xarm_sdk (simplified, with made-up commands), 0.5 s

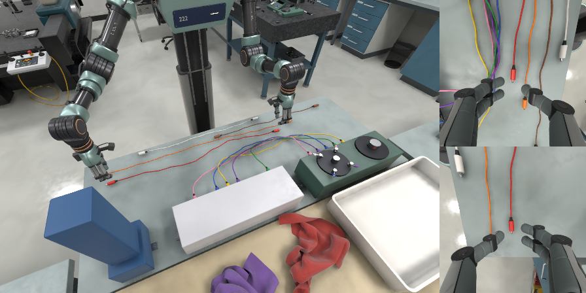R 477 -547 939, 0 0 -100, 100 5 0, 27, tips 0 -23 145, 12 22 146, -12 22 146. L 492 231 939, 0 0 -100, -100 8 0, 28, tips 0 23 145, 12 -22 147, -12 -22 147. Base. Camera 1043 -280 1571, -61 22 -76, 38 92 -3
right.set_servo_cartesian([477.5, -546.6, 939.4, -180.0, 0.0, 92.8])
right.set_gripper_position(185)
right.move_thumb(0.0, -22.7, 145.1)
right.move_index(11.5, 21.7, 146.4)
right.move_middle(-11.5, 22.0, 146.4)
left.set_servo_cartesian([492.2, 231.3, 939.0, 179.8, 0.0, -94.8])
left.set_gripper_position(186)
left.move_thumb(0.0, 23.0, 145.1)
left.move_index(11.5, -21.6, 146.9)
left.move_middle(-11.5, -21.7, 146.8)
base.move(0.0, 0.0, 0.0)

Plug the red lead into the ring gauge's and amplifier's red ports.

right.set_servo_cartesian([474.6, -548.6, 939.6, -180.1, -0.1, 92.8])
right.move_thumb(0.0, -22.8, 145.1)
right.move_index(11.5, 21.8, 146.3)
right.move_middle(-11.5, 22.1, 146.3)
left.set_servo_cartesian([489.1, 229.5, 940.7, 179.9, 0.1, -94.8])
left.set_gripper_position(189)
left.move_thumb(0.0, 23.7, 145.1)
left.move_index(11.5, -21.5, 146.9)
left.move_middle(-11.5, -21.8, 146.8)
base.move(0.2, 0.0, 0.0)
